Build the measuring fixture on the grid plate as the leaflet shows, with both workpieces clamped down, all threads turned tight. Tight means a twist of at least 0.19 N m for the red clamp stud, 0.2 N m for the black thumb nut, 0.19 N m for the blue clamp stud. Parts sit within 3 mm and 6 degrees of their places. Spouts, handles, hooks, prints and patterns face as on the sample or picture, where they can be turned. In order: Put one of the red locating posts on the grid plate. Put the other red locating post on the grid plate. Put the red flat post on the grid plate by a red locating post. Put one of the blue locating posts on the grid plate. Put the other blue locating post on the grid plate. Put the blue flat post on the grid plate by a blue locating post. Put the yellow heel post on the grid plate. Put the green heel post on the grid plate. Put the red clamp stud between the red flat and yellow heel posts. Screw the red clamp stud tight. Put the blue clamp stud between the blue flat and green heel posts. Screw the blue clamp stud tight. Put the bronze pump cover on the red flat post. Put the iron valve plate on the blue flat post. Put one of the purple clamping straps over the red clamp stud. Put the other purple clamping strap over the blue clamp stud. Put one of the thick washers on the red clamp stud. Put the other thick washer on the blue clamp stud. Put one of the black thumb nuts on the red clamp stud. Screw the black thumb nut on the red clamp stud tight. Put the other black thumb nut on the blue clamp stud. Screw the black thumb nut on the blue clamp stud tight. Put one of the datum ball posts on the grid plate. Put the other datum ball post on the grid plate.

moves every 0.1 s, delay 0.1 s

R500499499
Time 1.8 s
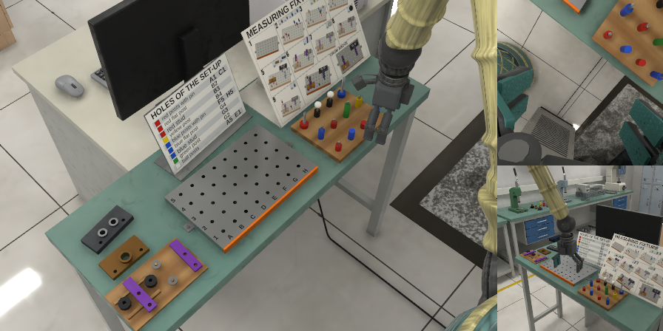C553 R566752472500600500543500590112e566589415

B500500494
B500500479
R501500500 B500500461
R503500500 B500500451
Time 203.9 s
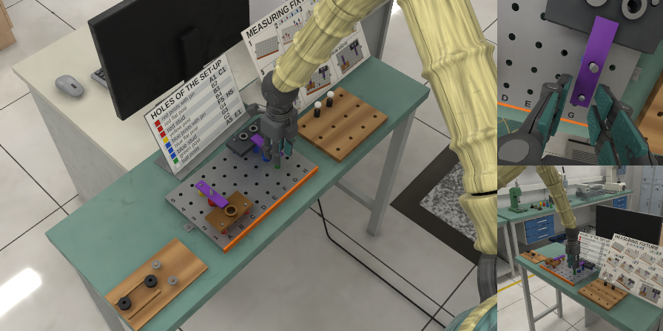C553 R505783476500600501570499571032e551621440

R500493499
R497487496500501500500
R488484488500505500500
R478486478500509500500
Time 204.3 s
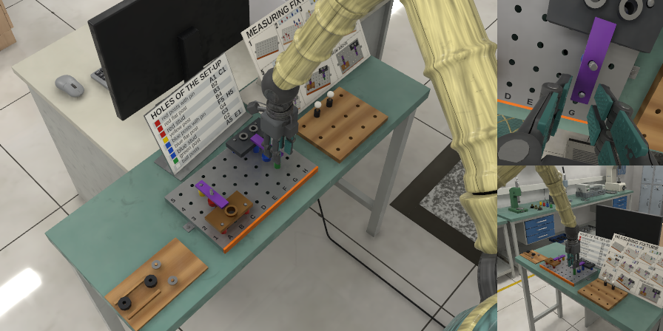C553 R505780476500600501571499570032e552619438

R468490470500512500500
R464494465500514500500
R463497463500515500500
R463498464499515500500
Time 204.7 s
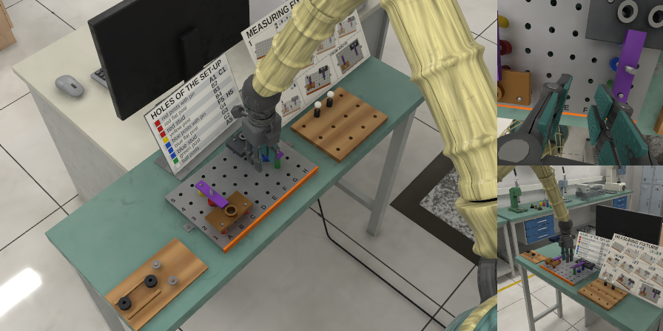C553 R492776464500600501582499557032e539613429

R463499464499515500500e467499475
R462500464500515500500
R461500463500514500500
R462501463500514500500
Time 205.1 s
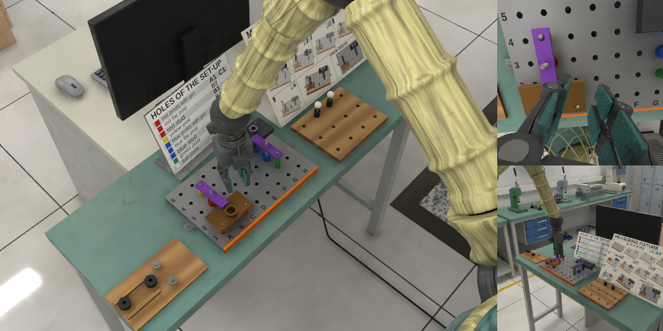C553 R476776449501600501593499537032e522612416

R462502463500515501500
R463502464499515501500
R464503465499515500500
R463504465500515500500
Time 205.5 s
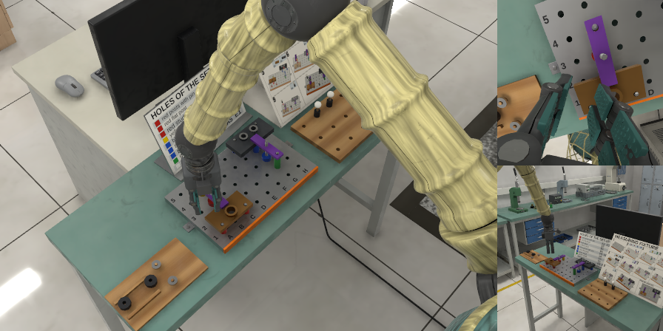C553 R458776432501600501599499515032e507614401

R463505464500514501500e473509469
R464506464500514501500e475510470
R464509466500514500500e474514468
R466514468500513500500e474518470
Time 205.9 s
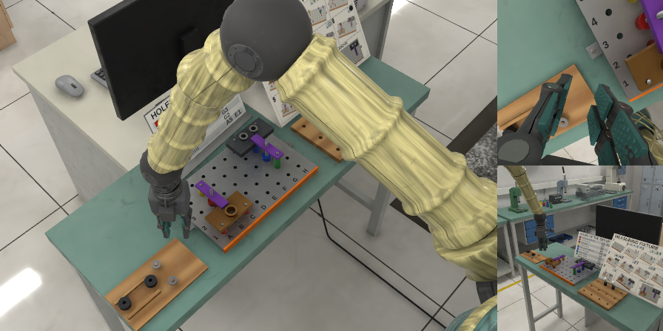C553 R442779417500600501600500492032e494617385

R474520475500511501500e478520479
R483524482500507501500e481522488
R492522492499503501500e488518496
R498516498e494513502
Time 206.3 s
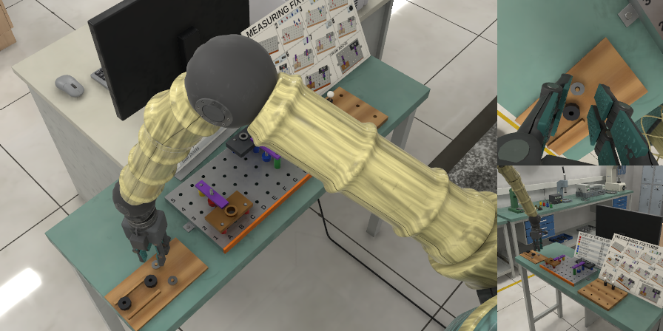C553 R430787405501600501597500476032e483626375

R500508500500500500500e498506504
Re500501502
hold
hold
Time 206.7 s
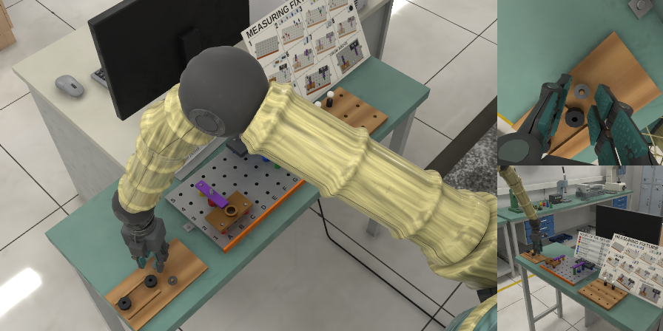C553 R429791405501600501597500475032e481630376

hold
R501500501
R501500501
R501500501
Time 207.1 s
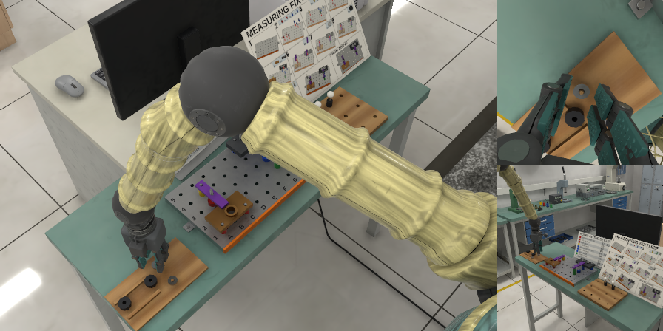C553 R429792405500600501597500475032e482630376

R501500501
hold
hold
hold
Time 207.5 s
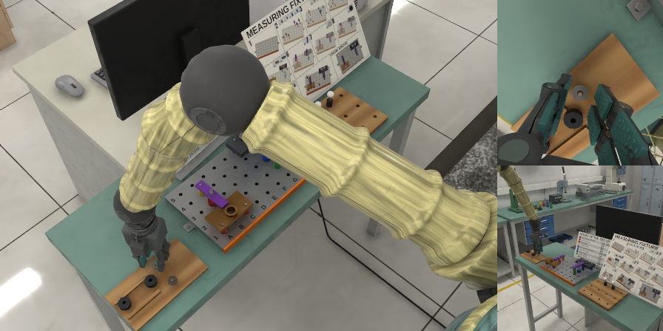C553 R430792406500600501597500475032e482630376

R500505500
R500510500
R500511500
R500508499
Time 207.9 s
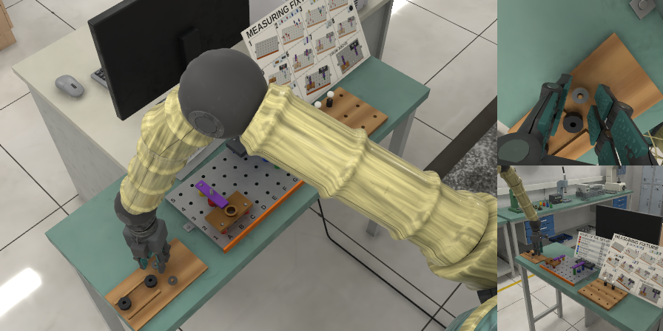C553 R429794406500600501597500475032e481632377

R501505499
R501503499
R500502500
hold
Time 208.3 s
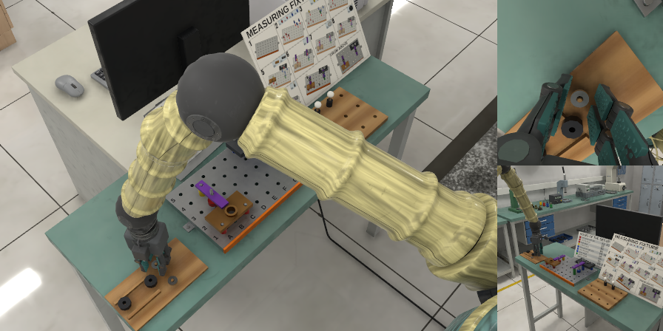C553 R430797405500600501597500475032e480634377

hold
R500500499500500500468
hold
R500500500
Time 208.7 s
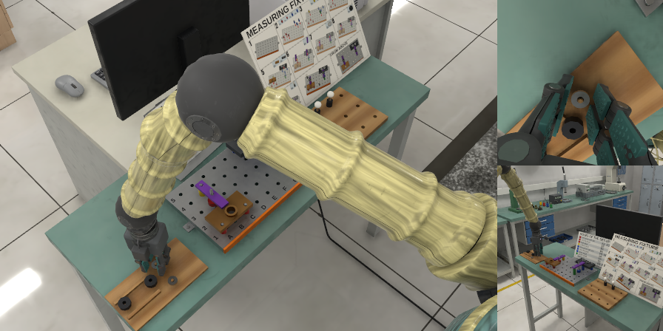C553 R429797405500600500597500475021e480634377

hold
R501498500
R501493500
R501488501500501500500
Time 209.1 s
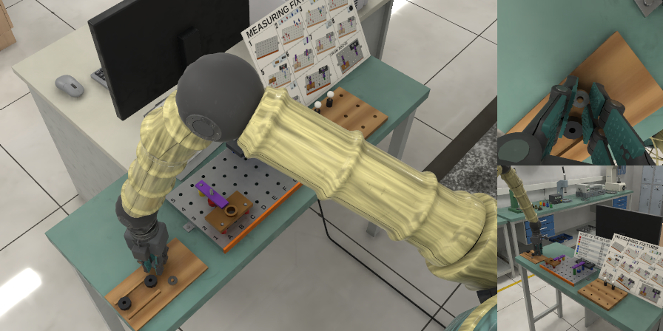C553 R430796406501600500597500475018e480634377

R507484509500504500500
R514483519500507500500
R521483529500510500500
R527483536500512500500
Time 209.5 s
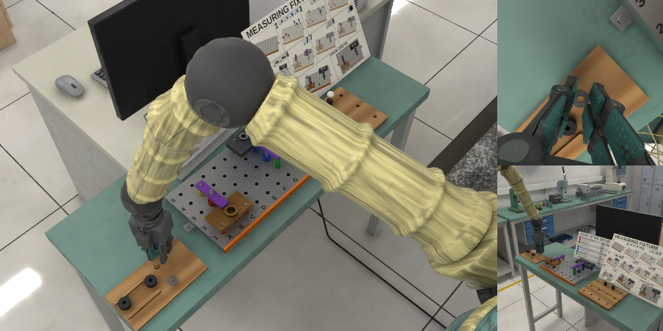C553 R434790411500600501595500468018e483629379

R529484538500513500500
R529484538500514499500
R529485539500514499500
R529485539501514500500
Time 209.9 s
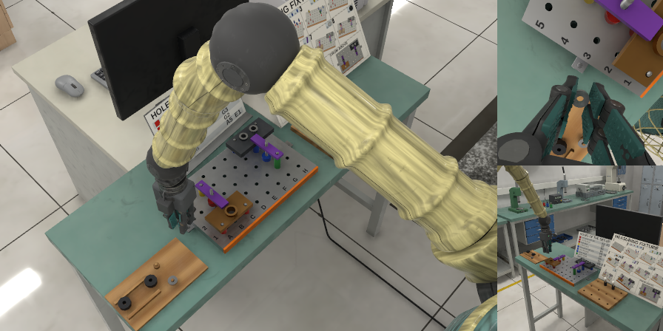C553 R447783428500600500586500449018e491622387

R530487539501513500500
R529488537500513499500e517493519
R522492530500511499500
R515498521500508499500
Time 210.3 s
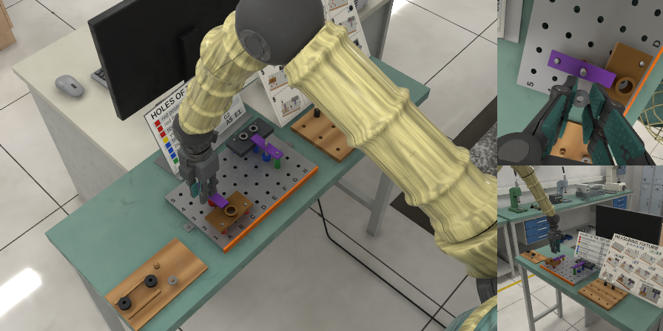C553 R459777445500600500574500433018e500618396

R508505511501504500500
R503508503501501500500
R501506500
hold
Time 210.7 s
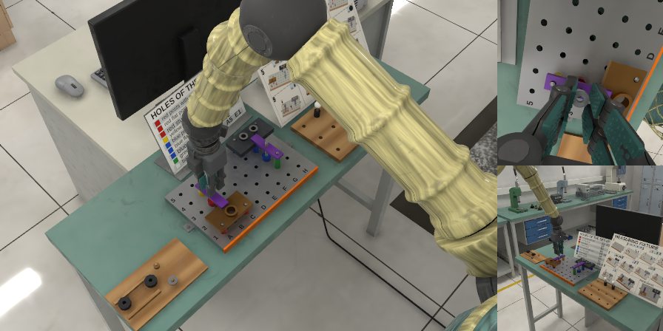C553 R463779449501600501570500429018e501619399

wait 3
R499500499
R499499498
R499499498
hold
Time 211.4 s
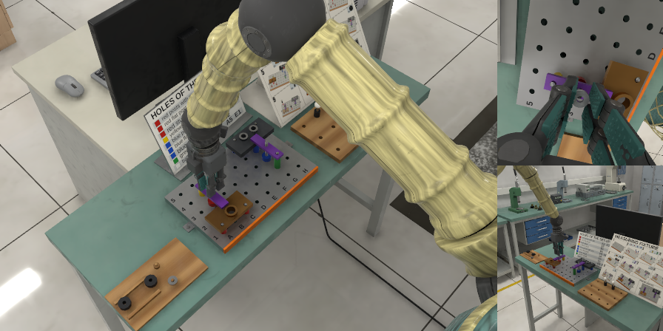C553 R462779449501600501570500429018e501619399

hold
hold
R499502500
R499504500500499500500
R499506500
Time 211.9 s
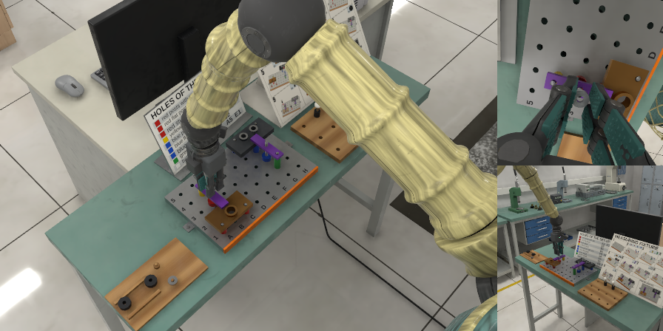C553 R462780449501600501571500429018e500620399

R500507500
R500508499
R500508499
R500508499
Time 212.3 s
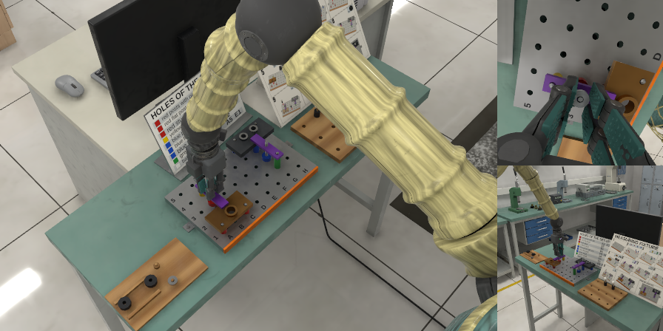C553 R462783449501600501571500430018e499622400

R500507500
R500505500
hold
hold
